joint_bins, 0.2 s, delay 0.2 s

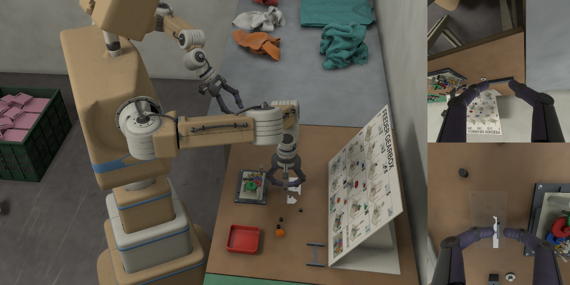R joints 90 17 -119 74 -61 7 0, 445 -214 14, 0 0 -100, -86 50 0, 13, tips 0 -15 130, 0 15 131. L joints 71 43 -87 123 -48 -36 15, 409 113 108, 46 -46 -76, 71 71 0, 35, tips 0 26 146, 0 -25 147. Torso joints 497. Base. Camera -66 -1200 1196, 21 72 -66, 94 -33 -7

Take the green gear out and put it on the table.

131 139 141 166 116 116 203 30 128 128 128 128 128 128 128 128 128 128 128 128 127 70 128 128 128 128 128 128 128 128 128 128
